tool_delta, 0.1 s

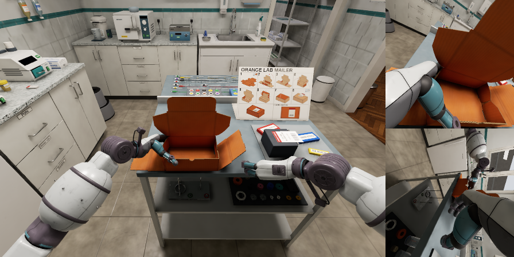R 268 562 465, 2 67 74, -100 2 1, 69, tips 21 13 153, 30 103 154, 6 103 154. L -78 556 546, 83 55 1, 17 -24 -96, 119, tips 23 35 138, 30 -151 138, 7 -152 140. Base. Head 0 38. Camera 1457, 0 62 79, 100 0 0

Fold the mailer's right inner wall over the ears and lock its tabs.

R475513511492500500499t500500500i500500500m500500500 L496499504501500501500t495489505i501503502m499514504 B500500500
